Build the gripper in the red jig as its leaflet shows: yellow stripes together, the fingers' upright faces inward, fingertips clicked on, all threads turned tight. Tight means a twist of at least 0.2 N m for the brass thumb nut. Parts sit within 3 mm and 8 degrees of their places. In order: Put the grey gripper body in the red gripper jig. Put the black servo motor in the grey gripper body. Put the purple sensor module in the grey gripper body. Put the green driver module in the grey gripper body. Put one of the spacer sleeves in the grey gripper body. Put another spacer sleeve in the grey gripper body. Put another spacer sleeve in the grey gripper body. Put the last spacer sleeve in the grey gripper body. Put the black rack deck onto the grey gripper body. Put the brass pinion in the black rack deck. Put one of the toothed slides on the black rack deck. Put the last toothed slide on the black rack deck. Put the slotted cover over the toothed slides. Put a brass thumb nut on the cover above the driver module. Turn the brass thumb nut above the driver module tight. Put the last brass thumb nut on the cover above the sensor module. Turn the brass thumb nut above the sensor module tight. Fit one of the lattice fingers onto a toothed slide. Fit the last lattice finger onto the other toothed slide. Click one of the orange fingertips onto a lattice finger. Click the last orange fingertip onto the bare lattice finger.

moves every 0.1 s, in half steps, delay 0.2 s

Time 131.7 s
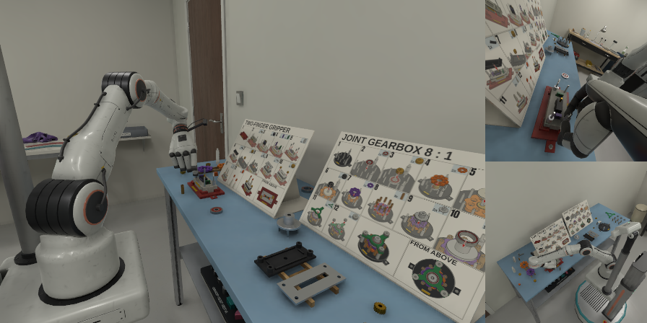C515 R449588508518598497519493402000t524551654i526580656m509564589r486561579l469559572e415500442

R499508498
R499508498
R501506498
R501506498
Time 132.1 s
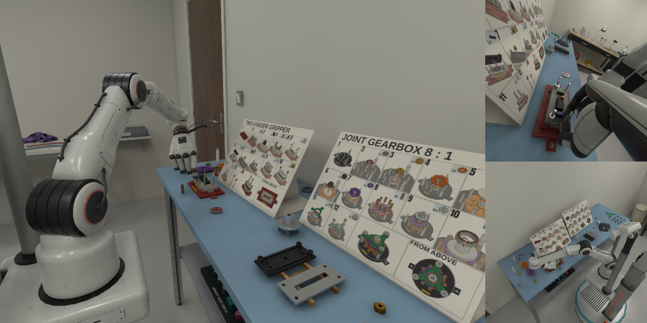C515 R449590508518598497519493402000t524551654i526580656m509564589r486561579l469559572e415500443

R499504498
R499504498
hold
R499498498
